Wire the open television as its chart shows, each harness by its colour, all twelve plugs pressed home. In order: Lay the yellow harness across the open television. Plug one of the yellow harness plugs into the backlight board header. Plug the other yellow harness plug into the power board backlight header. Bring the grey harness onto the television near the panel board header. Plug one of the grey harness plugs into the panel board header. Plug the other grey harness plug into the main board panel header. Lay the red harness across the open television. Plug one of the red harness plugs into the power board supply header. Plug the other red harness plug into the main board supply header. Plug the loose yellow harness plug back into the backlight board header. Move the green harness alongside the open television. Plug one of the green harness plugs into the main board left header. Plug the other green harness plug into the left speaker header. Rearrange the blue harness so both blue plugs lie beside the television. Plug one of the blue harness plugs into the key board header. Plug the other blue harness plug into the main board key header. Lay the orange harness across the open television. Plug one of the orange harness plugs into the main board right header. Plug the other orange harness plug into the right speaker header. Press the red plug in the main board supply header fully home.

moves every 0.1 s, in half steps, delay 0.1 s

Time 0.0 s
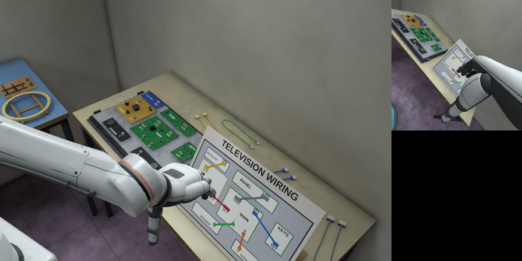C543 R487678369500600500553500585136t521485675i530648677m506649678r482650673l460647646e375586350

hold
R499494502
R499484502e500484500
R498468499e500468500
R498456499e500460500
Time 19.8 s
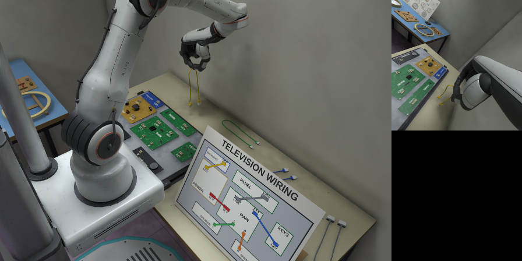C543 R499681533493600506428491568000t525558655i526574658m509564589r485561580l469559572e470574440

hold
hold
hold
hold
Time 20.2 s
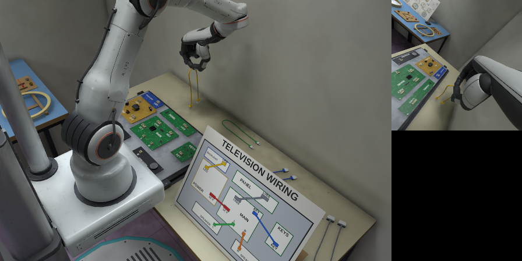C543 R499681533493600506428491568000t525558655i526574658m509564589r485561580l469559572e470574440

hold
hold
hold
hold
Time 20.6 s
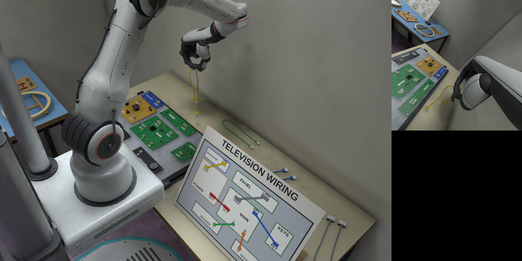C543 R499681533493600506428491568000t525558655i526574658m509564589r485561580l469559572e470574440

hold
hold
hold
hold
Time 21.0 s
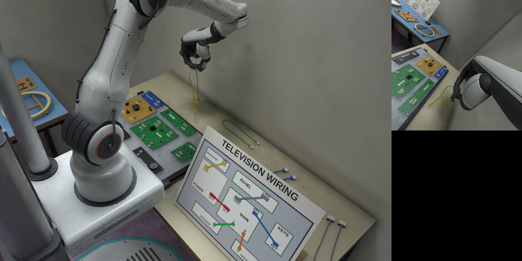C543 R499681533493600506428491568000t525558655i526574658m509564589r485561580l469559572e470574440

hold
hold
hold
hold
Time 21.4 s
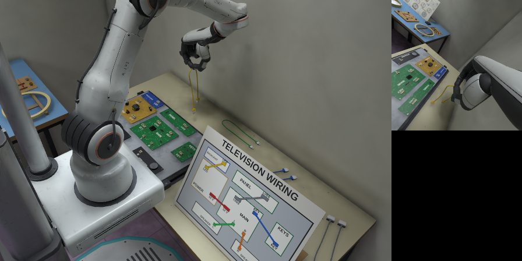C543 R499681533493600506428491568000t525558655i526574658m509564589r485561580l469559572e470574440

hold
hold
hold
hold
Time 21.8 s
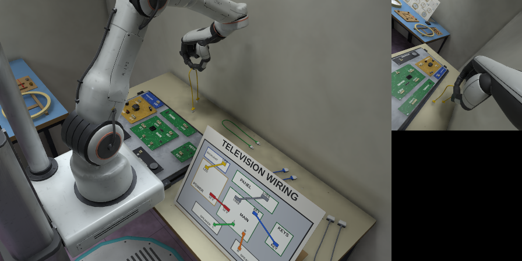C543 R499681533493600506428491568000t525558655i526574658m509564589r485561580l469559572e470574440

hold
hold
hold
hold
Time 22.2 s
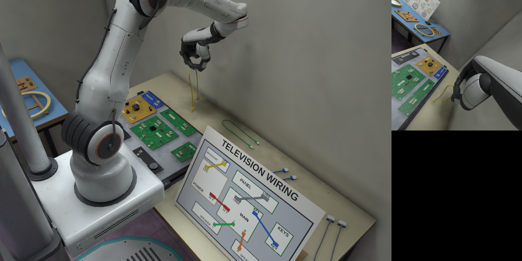C543 R499681533493600506428491568000t525558655i526574658m509564589r485561580l469559572e470574440

hold
hold
hold
hold
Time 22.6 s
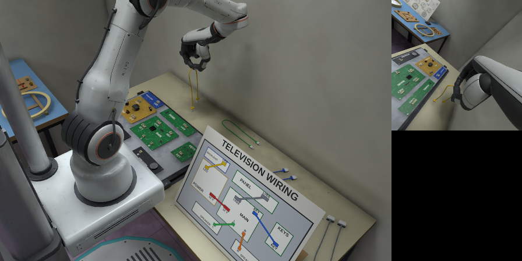C543 R499681533493600506428491568000t525558655i526574658m509564589r485561580l469559572e470574440

R495502505504502499500
R490506515508504499500
R485504526512508498500
R481500538519512494500
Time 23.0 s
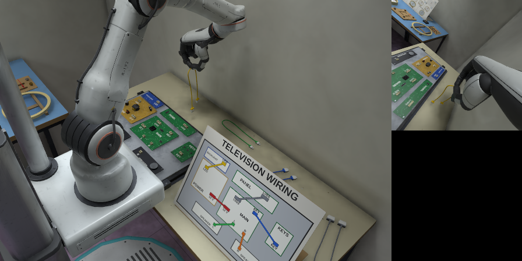C543 R498682538495599511430488570000t525558655i526574658m509564589r485561580l469559572e469573440

R474498549525514493500
R473496557529516492500
R474494561532520490500
R476494562532524488500
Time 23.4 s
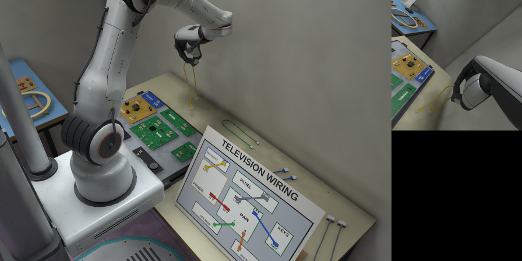C543 R492681552503595531438478575000t525558655i526574658m509564589r485561580l469559572e464571439

R483498552528526485500
R488502545524530483500
R489502537520530484500
R488504529514526486500
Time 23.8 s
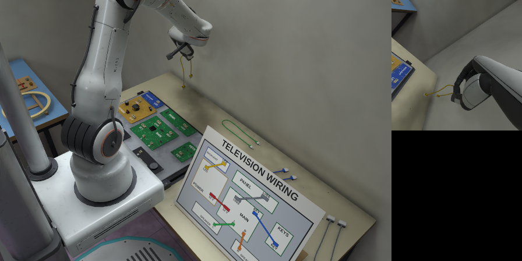C543 R490681563519588543450471582000t525558655i526574658m509564589r485561580l469559572e459569439

R491504527512524487500
R489502527509522489500
R489502523507520489500
R489500523505520491500
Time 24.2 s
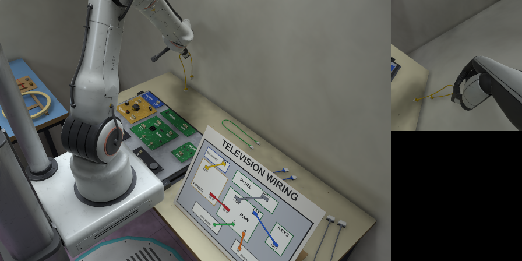C543 R488682570535582544464468588000t525558655i526574658m509564589r485561580l469559572e453569442

R489496523505518491500
R489496523505518491500
R489496523503518492500
R489494523501516494500
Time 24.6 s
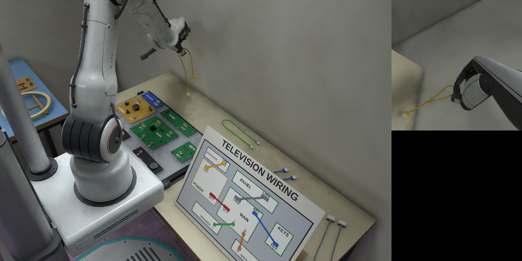C543 R486682576545580540475468591000t525558655i526574658m509564589r485561580l469559572e449570445

R489492523499516494500
R489494521499516494500
R489494521497514494500
R489494521495514495500
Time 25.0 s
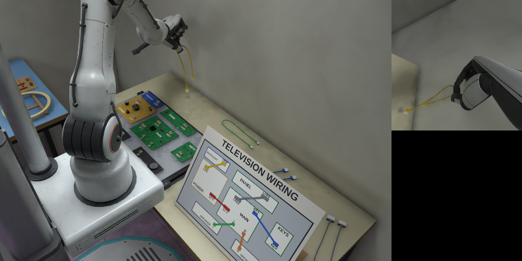C543 R484681581552578533484470594000t525558655i526574658m509564589r485561580l469559572e446572449

R487494521494514497500
R486494518494512499500
R486492518492512499500
R483492520490510501500
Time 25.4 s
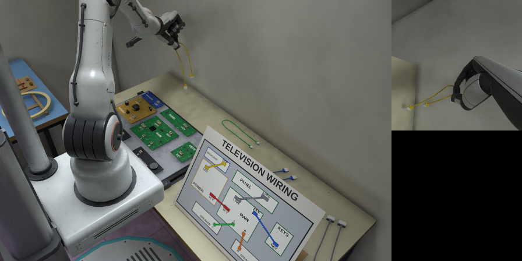C543 R482681585555580524494476597000t525558655i526574658m509564589r485561580l469559572e443574453

R483492520490508503500
R481494520489508505500
R481494520489506505500
R481494522487504506500
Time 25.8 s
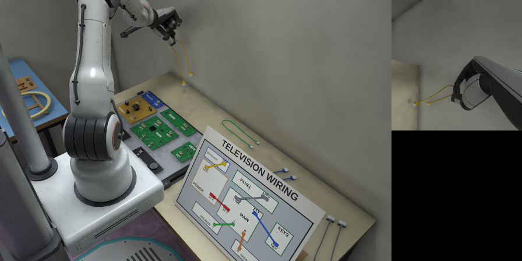C543 R478680589554583515499483599000t525558655i526574658m509564589r485561580l469559572e442577457

R479498520487502508500
R478506515489500509500
R477516507489498509500
R478524501491498509500
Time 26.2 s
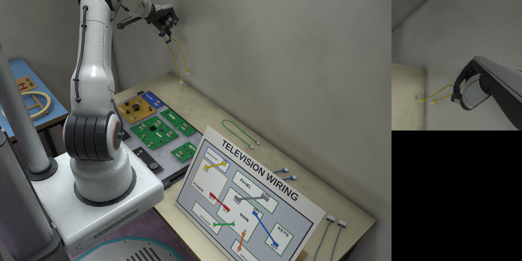C543 R473682593549587505501494600000t525558655i526574658m509564589r485561580l469559572e440582463

R485532494493502509500
R490540483495504509500
R494548471497508508500
R497556459497510506500
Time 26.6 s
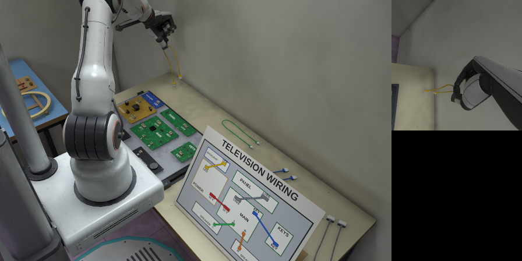C543 R470692590543590499504499600000t525558655i526574658m509564589r485561580l469559572e440584465

R498564449499514506500
R500566439501516508500
R498562433501520508500
R501560428501526510500
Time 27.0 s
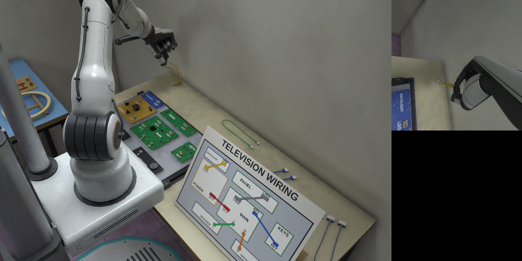C543 R469707578537593494517500599000t525558655i526574658m509564589r485561580l469559572e440584465

R499558425502530512500
R499554423504534513500
R499550423506538513500
R499548427506542513500
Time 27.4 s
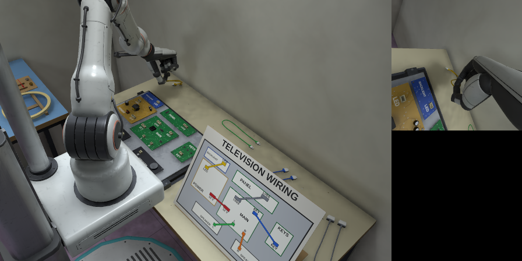C543 R468720562525596490541499591000t525558655i526574658m509564589r485561580l469559572e440582463

R501544430506544513500
R502538436509542511500
R503530444509538511500
R502524450507534509500
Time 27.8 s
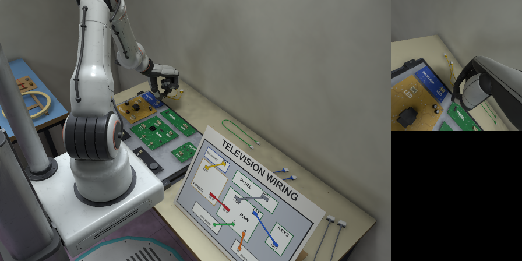C543 R468729548512599491567499574000t524558655i526574658m509564589r485561580l469559572e440582463

R501518460505530507500
R500516468503524504500
R501512474501518504500
R502508482501512504500
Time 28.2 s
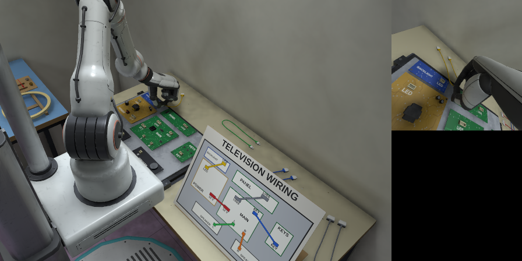C543 R468733541505600493580500560000t524558655i526574658m509564589r485561580l469559572e439582463

R501502490
hold
hold
hold
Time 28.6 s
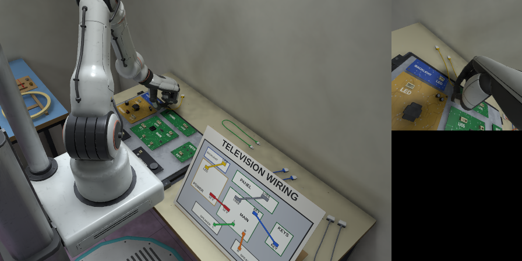C543 R468733540504600493581500558000t524558655i526574658m509564589r485561580l469559572e439582463

hold
R500500496t504526483i506475481m500500501l500500501
R500502496t502512491i503489490m500499506r500500504l500500503
Rt500492500i499508497m499498513r500498505l502496506
R500496498t500485500i498516499m499500511r500497511l501497510
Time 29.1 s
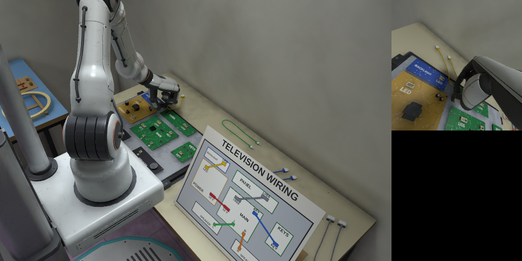C543 R468734540504600493581500558000t526558655i528575657m509563593r485560582l468559574e439582463

R502488502502502500500t499482501i496517501m499500509
R501480506504504500500t499489500i497510501m500499505r500499507l501500505
R505470523512508501500t499497500i499502501m500500502l501500502
R511464542520514500500i500499500m500500501
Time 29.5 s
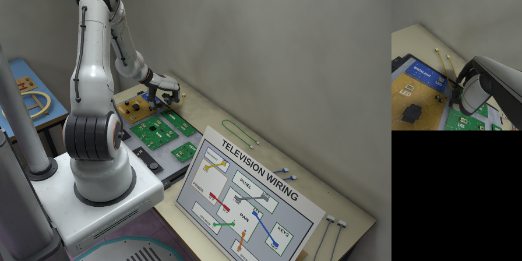C543 R468731541504600496583499556014t524542655i524591656m509562605r486557592l470556584e439581462

R516472564528522503500t500501500r500500501
R516488581535526508500
R517508589537528511500
R517524589537530513500
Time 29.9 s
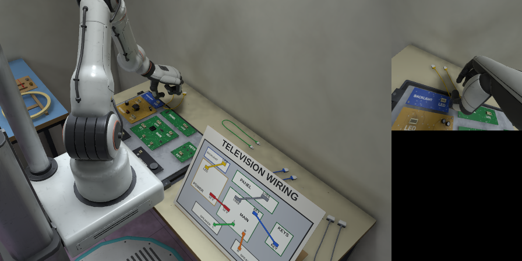C543 R471727558500598517591493540013t524542655i525591657m509562605r486557593l470556584e440586467

R517534587538530515500
R518540583538528517500
R515542570532524514500
R511540556527518511500
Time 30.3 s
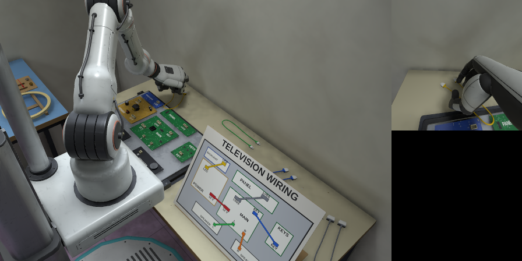C543 R475734578495590542598497518013t524542655i525591657m509562605r486557593l470556584e442600477

R506530533519512506500
R502520512510506503500
R500510502
hold
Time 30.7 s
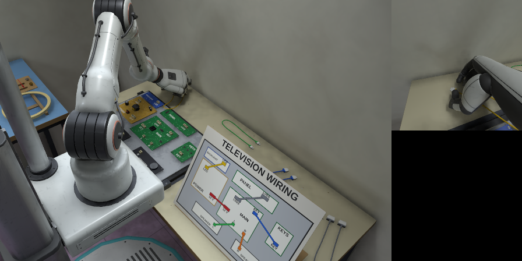C543 R476740586494585552599500510013t524542655i525591657m509562605r486557594l470556584e443606481

hold
hold
R498502498500504500500
R496508498500510500500
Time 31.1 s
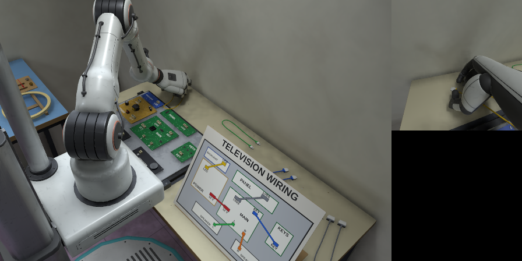C543 R476741586495585552599500510013t524542655i525591657m509562605r486557593l470556584e443607481

R494508497500512500500
R496506498500512500500
R497506496500508500500
R497508496
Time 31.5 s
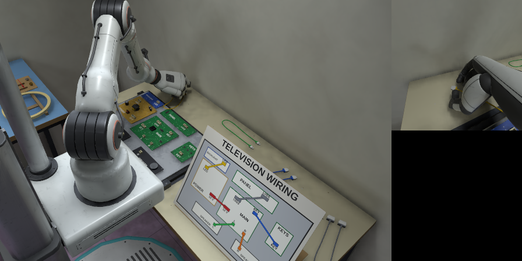C543 R476743585499585553600500502013t524542655i525591657m509562605r486557593l470556584e440609483

R500506498
R500504498
R500502498
R500498498
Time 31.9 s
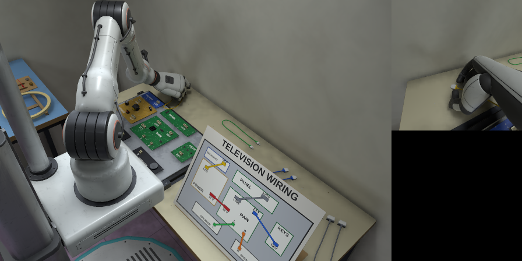C543 R476744585499585553600500501012t524542654i525591656m509562605r486557593l470556584e440610483

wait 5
Rt500504500i500495500
hold
Rt500504500i501495500
R498500498t500503500i501495500
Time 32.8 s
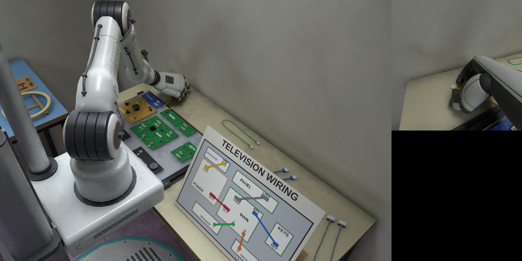C543 R476744585499585553600500501007t525546654i525587657m509562605r486557594l470556584e440610483

Ri501495500
Rt499502500i500495500
Rt499503500i500495500
Rt500504500i500499500
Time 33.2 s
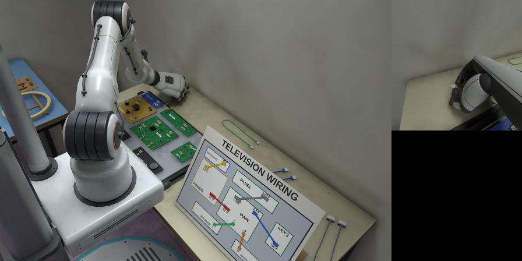C543 R475744585499585553600500501002t525548655i526581657m509562605r486557593l470556584e440610483

Rt500501499i500498498
Rt500502498i500497497m500500497r500500497l501500498
Rm500500495r500500496l501500496
Rt500503499i501496499r500500496
Rm500500495r500500496l501501496
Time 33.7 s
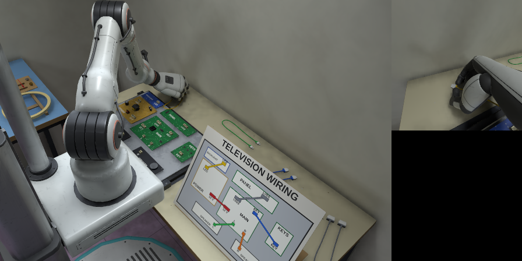C543 R475744585499585553600500501002t525549654i526581656m509562601r486557590l470556581e440610483

Rm500500496r500501496l501501497
Rm500500496r500501496l500501497
R500496498m500500496r500501497l500501497
R500490498i500498499m500501497r500501497
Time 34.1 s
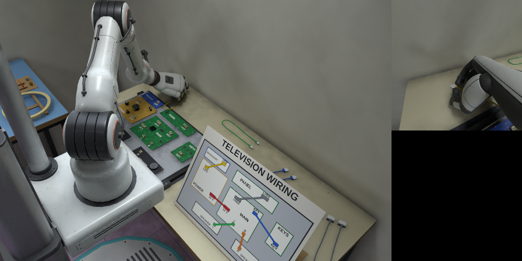C543 R475744585499585552600500501001t525549654i526580656m509562596r486558586l470557577e440610483

R499476492502500498500
R494460481502498498500t500502499m500500501r499501500
R486450464502492498500l500500501
R479444445502486496500
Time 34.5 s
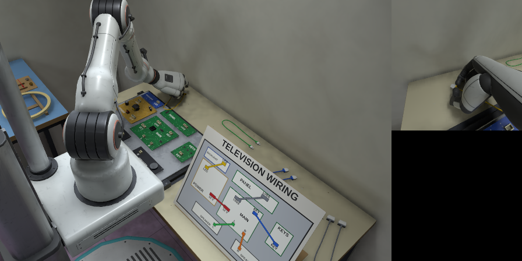C543 R475738583499584553600499503001t525549654i526580656m509563594r486559584l470558576e440603479

R471446426502482496500
R464452415502480498500t500503499i500497499
R463466409502478500500m500501499r500501499l501500499
R463486411498478502500t500504499m500501497r500501497l501500498
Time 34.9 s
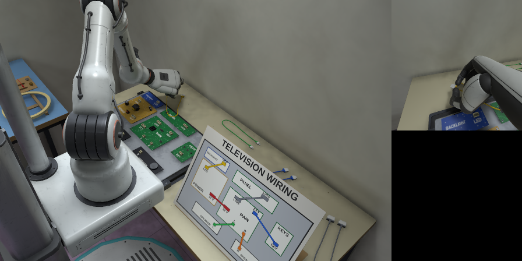C543 R467727566494584555599497517001t525549654i526580656m509562595r485559584l469558577e438587468

R469510428496482503500i501496498m500501496l501501497
R478526451496488503500t501505498r500501497
R489530472498494504500m500500498r500502497l500501498
R497524490i501495498m500500498
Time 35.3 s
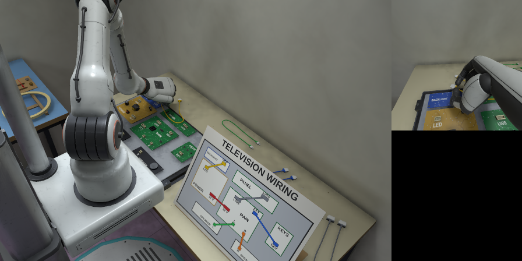C543 R461729553487585552596498527001t525549654i526580656m509563591r486560581l469559574e438584465

R500516496t500503499i500497499m500500499r500501500
Rm500500503r500499502l501499502
Rm500499505r500498504l501498503
Rm500499505l501498503
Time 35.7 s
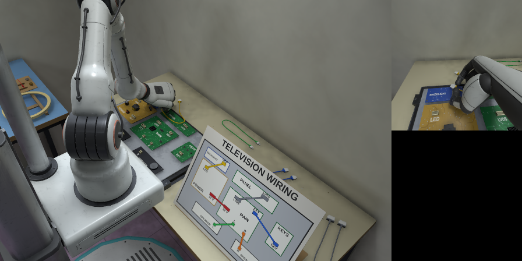C543 R461733552486585551596499528001t525549654i526580657m509563590r486561581l469559573e439586467

Rr500499503l501499502
R498500498
R493502495
R491506495
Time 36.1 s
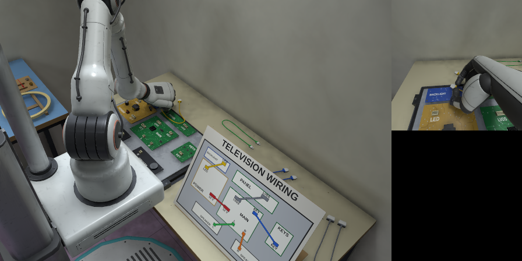C543 R460733552486585551596499528001t525549654i526580657m509562595r486559585l470557576e438586467

R495510495t500502499m500500502l500500501
R499510496r500500501
R498510498
R498510498
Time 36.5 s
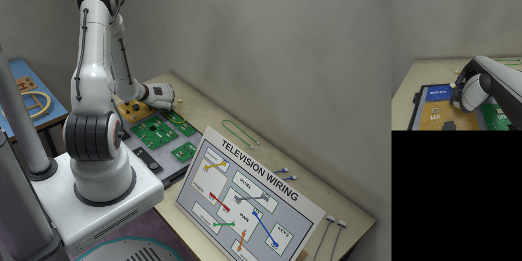C543 R460735551486585551596500528000t525550654i526580656m509562596r486559585l469557577e438587468

R498506500
R500504498
hold
hold
